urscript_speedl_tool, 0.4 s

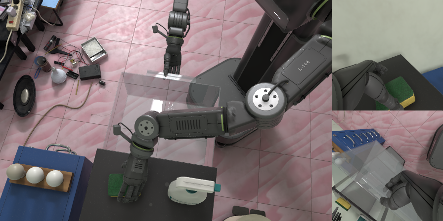R 18 954 504, -16 -14 -98, -2 99 -14, 11, tips 13 25 104, 18 51 106, 3 47 105, -10 52 102, -23 56 92. L -109 863 108, -40 89 -22, -1 23 97, 81, tips 13 10 103, 18 -89 104, 3 -90 105, -11 -90 102, -24 -88 86. Camera 1804, 2 93 36, 100 -2 0

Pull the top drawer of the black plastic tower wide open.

speedl(in_tool([0.000, 0.005, -0.004, 0.00, 0.00, 0.00]), a=5) # right
rq_move(255) # right
set_thumb([-0.004, -0.029, 0.011]) # right
set_index([0.001, 0.019, 0.008]) # right
set_middle([-0.001, 0.005, 0.003]) # right
set_ring([0.001, 0.005, 0.004]) # right
set_little([0.000, 0.000, 0.000]) # right
speedl(in_tool([-0.024, 0.004, 0.033, 0.01, -0.01, -0.03]), a=5) # left
rq_move(0) # left
set_thumb([0.000, 0.000, 0.000]) # left
set_index([0.000, 0.000, 0.000]) # left
set_middle([0.000, 0.000, 0.000]) # left
set_ring([0.000, 0.000, 0.000]) # left
set_little([0.000, 0.000, 0.000]) # left
